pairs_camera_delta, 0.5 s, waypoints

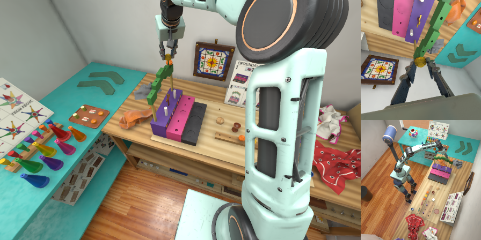R -59 -309 656, -14 19 97, -95 25 -18, 34. Base. Camera 751, 0 -62 -79

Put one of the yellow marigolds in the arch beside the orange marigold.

position x=-19 y=-1 z=+20 rotation rx=+0.6 ry=-0.2 rz=+0.2 grip=-3 | base forward=+0 left=+0 turn_left=+0.0
